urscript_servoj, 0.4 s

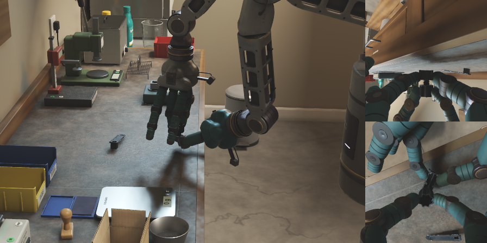R joints -34 63 -43 94 30 38 -83, 719 -110 90, 1 0 -100, 37 93 0, 26, tips 0 -29 231, 37 147 221, 0 25 234, -37 148 220. L joints -1 67 -6 122 146 58 69, 680 -72 45, 62 -60 -51, 70 71 1, 20, tips 0 26 231, 37 -124 232, 0 -23 234, -37 -123 232. Torso joints 230. Camera 656 1803 910, 2 -92 -39, -100 -3 2
servoj([-0.5933, 1.1026, -0.7527, 1.6450, 0.5222, 0.6560, -1.4547]) # right
rq_move(222) # right
set_thumb([0.000, -0.029, 0.231]) # right
set_index([0.037, 0.147, 0.221]) # right
set_middle([0.000, 0.025, 0.234]) # right
set_ring([-0.037, 0.148, 0.220]) # right
servoj([-0.0159, 1.1673, -0.1096, 2.1309, 2.5476, 1.0104, 1.2046]) # left
rq_move(230) # left
set_thumb([0.000, 0.026, 0.231]) # left
set_index([0.037, -0.124, 0.232]) # left
set_middle([0.000, -0.023, 0.234]) # left
set_ring([-0.037, -0.123, 0.232]) # left
set_torso([0.230])

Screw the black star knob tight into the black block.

servoj([-0.6629, 1.1672, -0.8704, 1.6501, 0.6982, 0.7083, -0.9985]) # right
rq_move(241) # right
set_thumb([0.000, -0.020, 0.229]) # right
set_index([0.037, 0.142, 0.224]) # right
set_middle([0.000, 0.009, 0.228]) # right
set_ring([-0.037, 0.130, 0.230]) # right
servoj([-0.0154, 1.1684, -0.1099, 2.1306, 2.5474, 1.0115, 1.2042]) # left
rq_move(249) # left
set_thumb([0.000, 0.020, 0.229]) # left
set_index([0.037, -0.123, 0.232]) # left
set_middle([0.000, -0.012, 0.231]) # left
set_ring([-0.037, -0.124, 0.232]) # left
